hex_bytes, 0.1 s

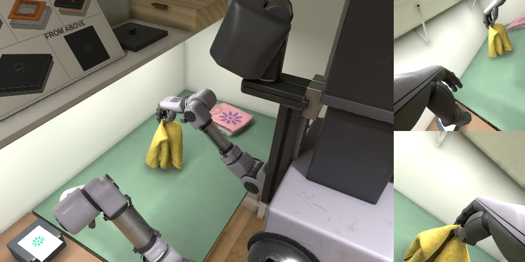R -125 713 984, -32 92 20, -79 -38 48, 0, tips 15 43 122, 21 57 126, 5 56 125, -11 50 122, -29 51 109. L -289 706 542, -7 99 16, 40 17 -90, 56, tips 15 -11 124, 24 -82 126, 5 -83 125, -14 -83 122, -36 -83 110. Base. Camera 938, 0 61 79, 100 -1 0

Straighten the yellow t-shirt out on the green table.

80278381B7EB7FF801FFF80080080080080080080080080080080080080080080080080080080080080069A800800800800800800800800800800800800800800800800800800
